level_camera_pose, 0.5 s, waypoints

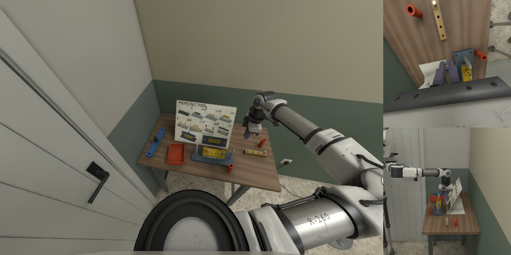R 283 534 413, 0 100 1, -19 1 -98, 8. Base. Head 0 49. Camera 707, 0 75 66, 100 0 0
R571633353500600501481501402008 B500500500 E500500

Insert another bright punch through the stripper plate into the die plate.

R532636345500600500481500402000
